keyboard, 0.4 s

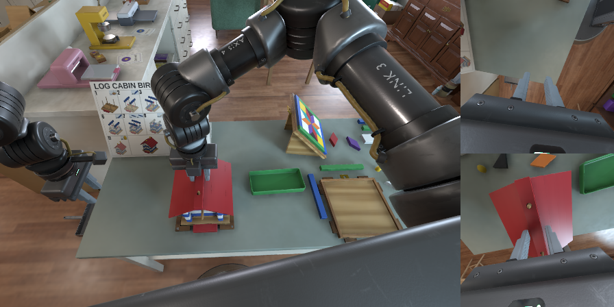R -87 496 281, 0 100 0, 100 0 4, 32. L -368 494 229, 1 100 0, 4 0 -100, 30. Base. Head -12 54. Camera 692, 0 81 59, 100 0 0

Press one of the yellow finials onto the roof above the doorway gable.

R> d68 r14 w14 x1 L> d38 f38 w67 e1
